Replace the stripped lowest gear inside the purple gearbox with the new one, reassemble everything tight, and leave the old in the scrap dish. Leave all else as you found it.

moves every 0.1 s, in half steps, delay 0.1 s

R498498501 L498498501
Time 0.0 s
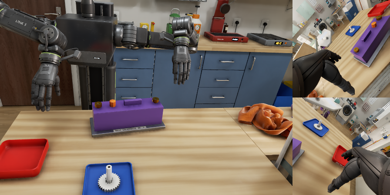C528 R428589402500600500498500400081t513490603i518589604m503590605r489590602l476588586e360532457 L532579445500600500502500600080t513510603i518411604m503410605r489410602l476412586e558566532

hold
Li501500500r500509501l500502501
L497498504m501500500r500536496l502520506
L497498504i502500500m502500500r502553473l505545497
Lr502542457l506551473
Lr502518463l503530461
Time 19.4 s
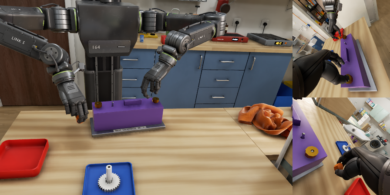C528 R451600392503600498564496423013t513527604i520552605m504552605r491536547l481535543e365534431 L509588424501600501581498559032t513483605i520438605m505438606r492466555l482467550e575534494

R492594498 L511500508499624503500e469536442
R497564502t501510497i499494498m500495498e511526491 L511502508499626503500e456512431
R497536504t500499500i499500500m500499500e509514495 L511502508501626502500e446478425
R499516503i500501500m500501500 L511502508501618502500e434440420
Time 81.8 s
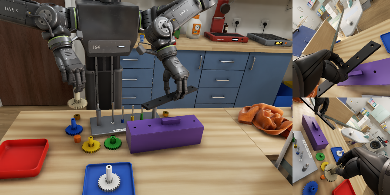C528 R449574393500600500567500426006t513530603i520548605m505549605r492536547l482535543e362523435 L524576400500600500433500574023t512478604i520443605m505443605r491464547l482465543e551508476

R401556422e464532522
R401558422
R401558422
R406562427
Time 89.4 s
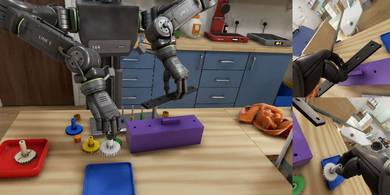C528 R480589368500600499567499426006t513530604i520550605m505548605r492533550l483533545e399526420 L524576400500600500433500574023t512478604i520443605m505443605r491464547l482465543e551508476

R486458639t501513496r499501498l500501499e455448523
R484458640e463452523
R485458637e469458522
R486460634e475462521
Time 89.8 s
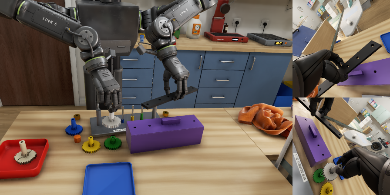C528 R478582390500600499567499426006t512530604i520550605m505547605r492534548l482533544e391517424 L524576400500600500433500574023t512478604i520443605m505443605r491464547l482465543e551508476

R486466625e483466519
R489482598
R492498567
R496506537 Lt503482495i499509498
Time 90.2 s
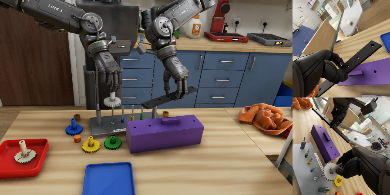C528 R476577410500600499567499426006t512530604i520550605m505547605r491534548l482534544e387511427 L524576400500600500433500574023t512479604i520443605m505443605r491464547l482465543e551508476

hold
hold
hold
hold
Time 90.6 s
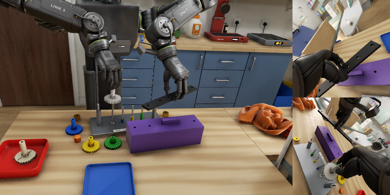C528 R475578414500600500567500426006t512530604i520550605m505547605r491534548l482534544e387511427 L524576400500600500433500574023t513479605i520443605m505443605r491464547l482465543e551508476

hold
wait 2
Rt501514495m500494498r500501499l500501499
hold
hold
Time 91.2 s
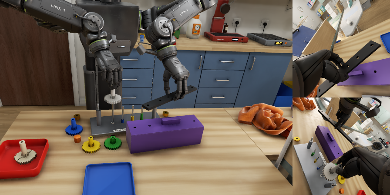C528 R475578414500600500567500426006t512530604i520550605m505548605r492535547l482534543e387511427 L524576400500600500433500574023t513479605i520443605m505443605r491464547l482465543e551508476

hold
Lt501482495
R501500502
hold
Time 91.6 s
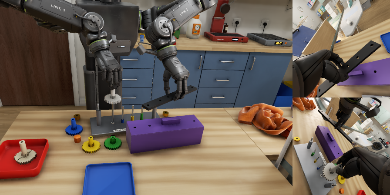C528 R475578414500600500567500426006t512530604i520550605m505548606r492535547l482535543e387511427 L524576400500600500433500574023t513479605i520443605m505443605r491464547l482465543e551508476

hold
R498504501496500497500
R498508501492500498500
R498514501
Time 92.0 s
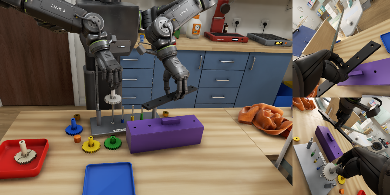C528 R475578414500600499567499426006t512530604i520550605m505548606r492535547l482535543e387511427 L524576400500600500433500574023t513479605i520443605m505443605r491464547l482465543e551508476

R499516503
R499514503
R499512503499502498500
R499508503
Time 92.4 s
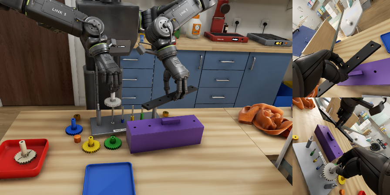C528 R475581414501600497567497426006t512530604i520550605m505548606r492535547l482535543e387512426 L524576400500600500433500574023t513479605i520443605m505443605r491464547l482465543e551508476

hold
R499500503500500500500t503514495i498491496r500501500
hold
hold
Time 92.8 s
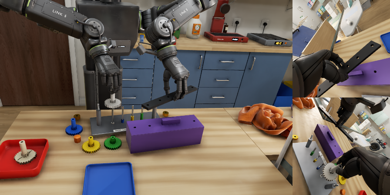C528 R475582414501600497566496425006t512530604i520550605m505548606r492535547l482535543e388513426 L524576400500600500433500574023t513479605i520443605m505443605r491464547l482465543e551508476

hold
R499516503
R499534503
R499554503e513530486
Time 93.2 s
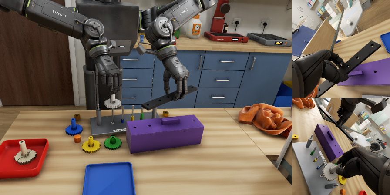C528 R475583414501600497566497425006t512530604i520550605m505548605r492536547l482535543e388513426 L524576400500600500433500574023t513479605i520443605m505443605r491464547l482465543e551508476

R499564503e516536484
R499570503e518542483
R499570503e515546482
R499562503e514544485
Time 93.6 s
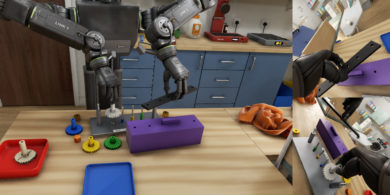C528 R475593414501600497566497425006t512530604i520550605m505547605r492536547l482535543e390519423 L524576400500600500433500574023t513479605i520443605m505443605r491464547l482465543e551508476

R501550502t502511497i499493498m500496498e509536488
R501532502t501504499i500498499m500498499e505524493
R499518503t500499500i500501500m500501500e503512496
Rt500499500i500502500m500502500
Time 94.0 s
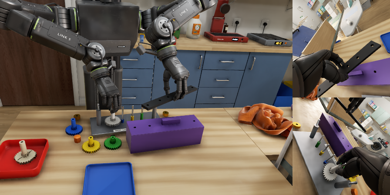C528 R475601414501600497566497425008t512529605i520550605m505548605r492536547l482535543e391525421 L524576400500600500433500574023t513479605i520443605m505443605r491464547l482465543e551508476

Rt500499500i500502500m500502500
Rt500498500i500502500m500503500
Rt500494500i500506500m500507500r500499501l500500501
Rt501493500i500507500m500509500r500498503l501498502 Lt500482495
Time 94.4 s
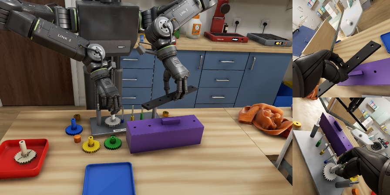C528 R475602414501600497566497425013t512527605i520553605m505551605r492536547l482535543e392525421 L524576400500600500433500574023t513479605i520443605m505443605r491464547l482465543e551508476

Ri500504500m500506500r500499505l500499504
Rl500499503
R501496502r500500502
R501480502r500500502l500500503
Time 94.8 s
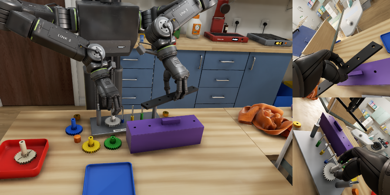C528 R475602414501600497566497425025t513521605i520558605m505558605r492534552l482533546e392525421 L524576400500600500433500574023t511479604i520443605m505443605r491464547l482465543e551508476

R499456503
R494422501r500500502
R485396497r500500502e466434529 Lt503482495i499508498
R454414487l501500501e439448534
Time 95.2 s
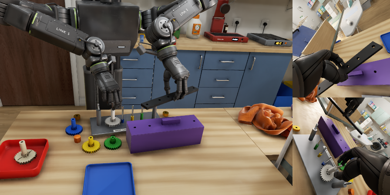C528 R475594414501600497566497425025t513520605i520558605m505558605r492534554l482533549e390522422 L524576400500600500433500574023t511479604i520443605m505443605r491464547l482465543e551508476

R418458477503502501500
R391510470
R381546464505504502500e386560534
R384564465e390580537
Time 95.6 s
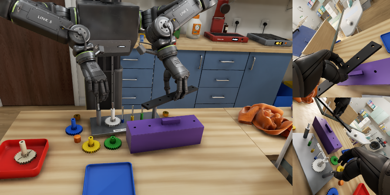C528 R462588410501600498566497425025t513520605i520558605m505558605r492534555l482533550e377517428 L524576400500600500433500574023t512479605i520443605m505443605r491464547l482465543e551508476

R390570468504504503500e397586542
R413564476
R441554485502502503500
R469536494
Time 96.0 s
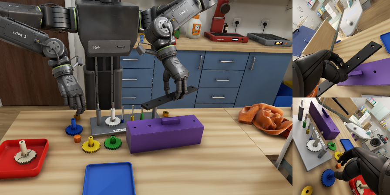C528 R445599405501600500565499424025t513520605i520558605m505558605r492534555l482533550e360530435 L524576400500600500433500574023t512479605i520443605m505443605r491464547l482465543e551508476

hold
hold
hold
hold
hold
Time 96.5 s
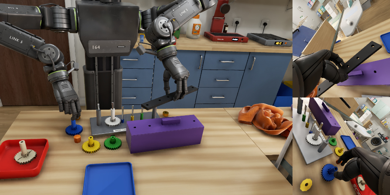C528 R442602404500600500564500424025t513520605i520558605m505558605r492534555l482533550e357533436 L524576400500600500433500574023t512479605i520443605m505443605r491464547l482465543e551508476

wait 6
R501498502
hold
hold
R501512502
R499524503499500498500t500504500i499499501m500497500
R499532503t500506500i499496501m500495500
R499530503i500495500m500494500
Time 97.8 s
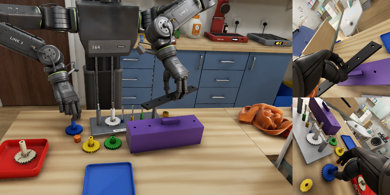C528 R443604404500600500564500424024t513521605i520558605m505558606r492534555l482533550e358533436 L524576400500600500433500574023t512479605i520443605m505443605r491464547l482465543e551508476

R499520503t500505500i500493500m500494500
R502510503t500505500i500493500m500494500
Rt500505500i500494500m500494500
Rt500500499i500498500m500494500
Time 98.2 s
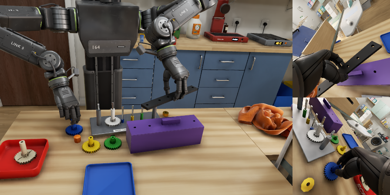C528 R443608404500600500564500424010t513528605i520551606m505550606r492534555l482533550e358536435 L524576400500600500433500574023t512479605i520443605m505443605r491464547l482465543e551508476

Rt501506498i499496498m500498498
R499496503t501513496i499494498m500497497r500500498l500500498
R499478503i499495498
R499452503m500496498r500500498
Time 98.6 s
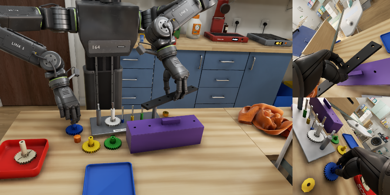C528 R443608404500600500564500424008t513528604i520549606m505548605r492534555l482533549e358536435 L524576400500600500433500574023t512479605i520443605m505443605r491464547l482465543e551508476

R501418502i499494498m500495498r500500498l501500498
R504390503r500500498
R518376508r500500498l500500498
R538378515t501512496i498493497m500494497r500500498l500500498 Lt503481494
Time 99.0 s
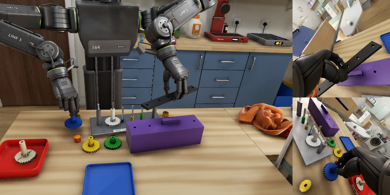C528 R443597404501600500564500423007t513530604i521549606m505549605r492534552l483533547e356532437 L524576400500600500433500574023t512479605i520443605m505443605r491464547l482465543e551508476

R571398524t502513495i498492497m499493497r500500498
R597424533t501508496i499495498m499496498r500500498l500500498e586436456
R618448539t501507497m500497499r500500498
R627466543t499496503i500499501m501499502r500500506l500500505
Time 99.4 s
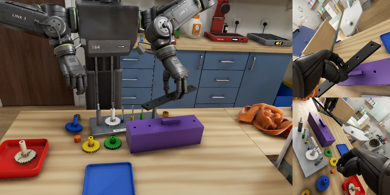C528 R452580407500600500564500424000t513538602i520544604m505544603r492534550l482533545e362523435 L524576400500600500433500574023t513478604i520443605m505443605r491464547l482465543e551508476

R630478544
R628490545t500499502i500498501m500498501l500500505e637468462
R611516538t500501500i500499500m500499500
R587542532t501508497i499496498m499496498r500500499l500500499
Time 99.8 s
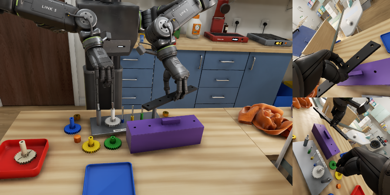C528 R473576413500600500564500423000t513534604i520544605m505543605r492534555l482533549e383515426 L524576400500600500433500574023t513478604i520443605m505443605r491464547l482465543e551508476

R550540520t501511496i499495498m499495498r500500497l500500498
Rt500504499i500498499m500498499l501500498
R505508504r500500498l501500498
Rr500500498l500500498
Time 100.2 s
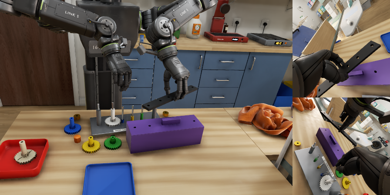C528 R484581417500600500564500423000t513537604i520543605m505542605r492534553l482533548e396516423 L524576400500600500433500574023t513478604i520443605m505443605r491464547l482465543e551508476

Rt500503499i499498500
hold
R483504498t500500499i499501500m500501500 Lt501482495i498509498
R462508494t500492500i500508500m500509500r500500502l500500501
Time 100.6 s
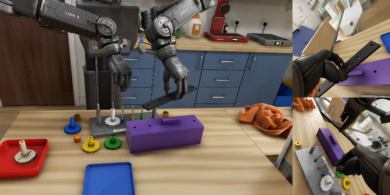C528 R484581417500600500564500424000t513536604i520543606m505542605r492534551l482533546e396516423 L524576400500600500433500574023t513478604i520443605m505443605r491464547l482465543e551508476

R429518485t500486500i501514500m500515500r499500503l501499502
R402526477t500486501i500513500m500514501r499500503
R383532472m500508500r500500502l500500501e382530527
R376534471m500503500r500500502l500500501e377532539
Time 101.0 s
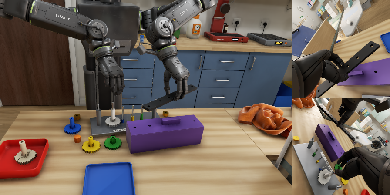C528 R475584415500600500564500424019t513524604i520555605m505555605r491534554l483532548e387519424 L524576400500600500433500574023t513478604i519443605m505443605r491464547l482465543e551508476

R373536470l500500501e376536549
R375540474l500500501e385544556
R387550474
R403560479
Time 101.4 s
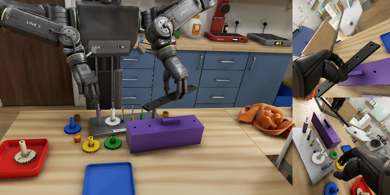C528 R455590410501600500565499424025t513520605i520558605m505558605r492534556l482532549e366525431 L524576400500600500433500574023t513478605i519443605m505443605r491464547l482465543e551508476

R432562485e445552533
R464556493e476544514
R486540499e492532502
hold
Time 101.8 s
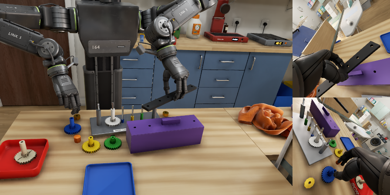C528 R441600407501600500565500424026t513520605i520558605m505558605r492534556l482532550e355533438 L524576400500600500433500574023t513478605i519443605m505443605r491464547l482465543e551508476

Lt500482495
hold
hold
hold
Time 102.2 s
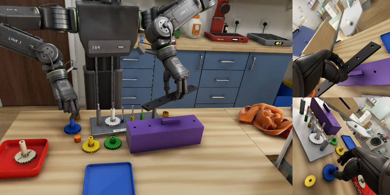C528 R441602407500600500564500424026t513520605i520558605m505558605r492534556l482532550e355536438 L524576400500600500433500574023t512478605i519443605m505443605r491464547l482465543e551508476

hold
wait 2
R500510500
R498522497t500504500i500497500m500497500
R498532497501500502500t500506500i500495500m500495500
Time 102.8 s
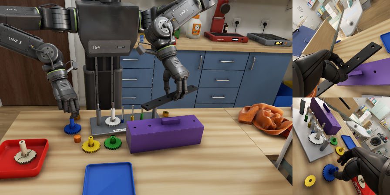C528 R441603406500600500564500424026t513520605i520558605m505558605r492534556l482532550e355536438 L524576400500600500433500574023t511478604i519443605m505443605r491464547l482465543e551508476

R499530498t500506500i500495500m500495500
R501522502t499506500i500495500m500495500
Rt499505500i500495500m500495500
Rt500506500i500495500m500495500
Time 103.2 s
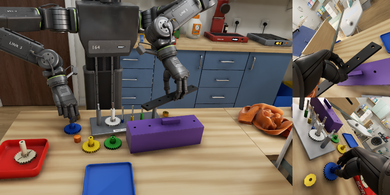C528 R441608406500600501564501424013t513527605i520553605m505553605r492534556l482532550e356538437 L524576400500600500433500574023t511478604i519443605m505443605r491464547l482465543e551508476

Rt500501500i500499500m500497500
R499498503t501507498i500497499m500498499r500500499
R499496503t501513495i499495498m500496498r500500498l501501498
R499476503t502517493i499492497m499494496r500500497
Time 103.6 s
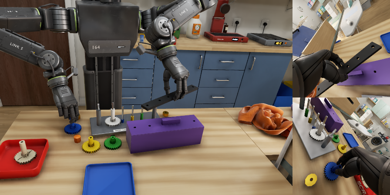C528 R441608406500600500564501424009t512528605i520550606m505550606r492534555l482532550e356538437 L524576400500600500433500574023t511478604i519443605m505443605r491464547l482465543e551508476

R501452502l501500498
R501416502t501515495i498491497m499492497r500500498l500500498e489464513
R504388503t501514495r500500498l500500498e488456516
R520374507r500500498l500500498e501446506
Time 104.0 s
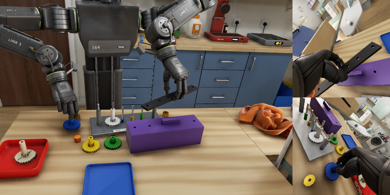C528 R441602406500600500564500424006t513531604i521550605m504550605r492534553l482533547e355535438 L524576400500600500433500574023t511478604i519443605m505443605r491464547l482465543e551508476

R543378515e526442490
R575400522r500500498l500501498e561436466 Lt503482495i500509498
R602426530e589436450
R623450534e613442441
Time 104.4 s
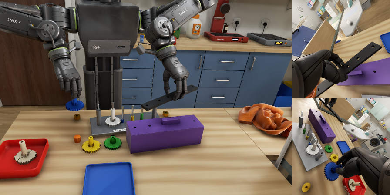C528 R446583407500600500564500424006t513531604i520550605m504549605r492533550l482533545e357526438 L524576400500600500433500574023t511478605i519443605m505443605r491464547l482465543e551508476

R632466538t500514495i498491497r500501498l500501499e628450442
R634478539e636458449
R631490541e639470458
R614518535e625492464
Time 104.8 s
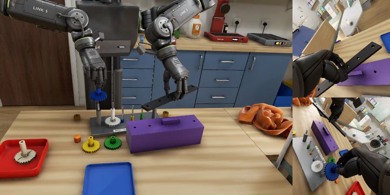C528 R467576412499600501564501423006t513531604i520550606m504549605r492534548l482535543e377517428 L524576400500600500433500574023t512479605i520443606m505443605r491464547l482465543e551508476

R592544529e605512471
R556558519r500501499
R526556510
R507538505
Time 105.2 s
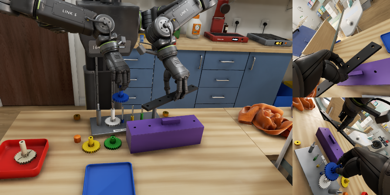C528 R483581417499600501564501423006t513531604i520550605m504549605r492535548l482535543e395517423 L524576400500600500433500574023t512479605i520443606m505443605r491464547l482465543e551508476

R499518503
hold
hold
hold
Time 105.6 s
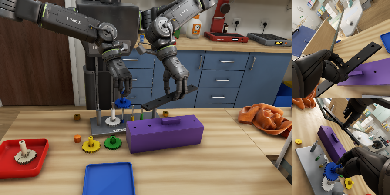C528 R484586417500600500564501424006t513531604i520550605m504549605r492535547l482535543e397520422 L524576400500600500433500574023t512479605i520443606m505443605r491464547l482465543e551508476

hold
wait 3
Rt499514495m501493496r499501500
hold
R498500501
